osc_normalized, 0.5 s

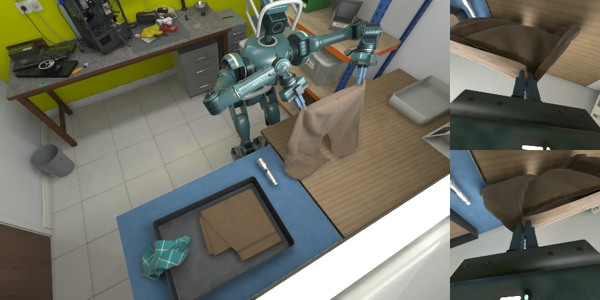R 453 -81 337, 54 33 -77, -19 94 28, 5. L 451 241 345, 53 -35 -77, 21 94 -28, 4. Base. Camera 905 -645 1021, -50 21 -84, 44 90 -4

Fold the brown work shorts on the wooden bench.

[-0.003, -0.001, 0.282, 0.000, 0.000, 0.000, 0.88, 0.000, -0.002, 0.281, 0.000, 0.000, 0.000, 1.00, 0.000, 0.000, 0.000]
